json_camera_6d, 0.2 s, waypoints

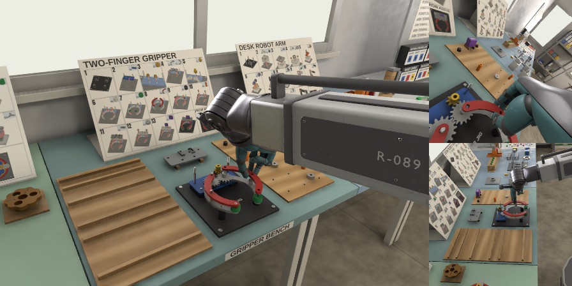R 88 70 802, -4 87 49, 72 -32 61, 11, tips 15 34 121, 23 61 123, 6 61 122, -8 29 64, -17 31 57. Base. Camera 510, 5 -88 -48
{"arm": {"position": [0.088, 0.070, 0.802], "rotation": [-0.688, -0.378, 0.619, 0.724, -0.315, 0.613], "gripper": 0.011, "thumb": [0.015, 0.034, 0.121], "index": [0.023, 0.061, 0.123], "middle": [0.006, 0.061, 0.122], "ring": [-0.008, 0.029, 0.064], "little": [-0.017, 0.031, 0.057]}, "base": [0.000, 0.000, 0.000]}

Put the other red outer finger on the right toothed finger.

{"arm": {"position": [0.088, 0.074, 0.805], "rotation": [-0.689, -0.377, 0.619, 0.724, -0.318, 0.612], "gripper": 0.000, "thumb": [0.016, 0.045, 0.118], "index": [0.022, 0.057, 0.122], "middle": [0.006, 0.055, 0.120], "ring": [-0.008, 0.029, 0.063], "little": [-0.016, 0.031, 0.058]}, "base": [0.000, 0.000, 0.000]}
